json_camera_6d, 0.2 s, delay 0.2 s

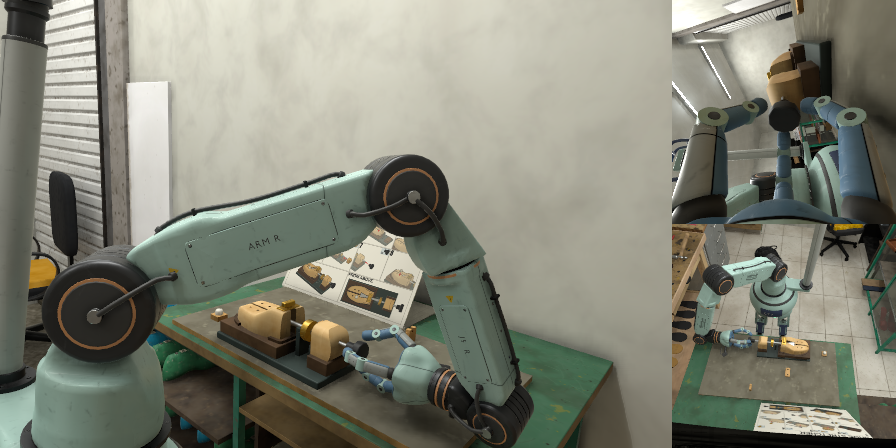R 44 225 843, -76 -17 63, -49 79 -38, 44, tips 0 -30 147, 26 15 147, -26 15 147. Base. Camera 465, 5 -98 -20
{"arm": {"position": [0.044, 0.225, 0.843], "rotation": [0.432, 0.593, 0.680, -0.490, 0.787, -0.376], "gripper": 0.044, "thumb": [0.000, -0.030, 0.147], "index": [0.026, 0.015, 0.147], "middle": [-0.026, 0.015, 0.147]}, "base": [0.000, 0.000, 0.000]}

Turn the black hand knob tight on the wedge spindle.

{"arm": {"position": [0.045, 0.227, 0.843], "rotation": [0.652, -0.176, 0.737, -0.015, 0.970, 0.244], "gripper": 0.044, "thumb": [0.000, -0.030, 0.147], "index": [0.025, 0.014, 0.147], "middle": [-0.026, 0.015, 0.146]}, "base": [0.000, 0.000, 0.000]}
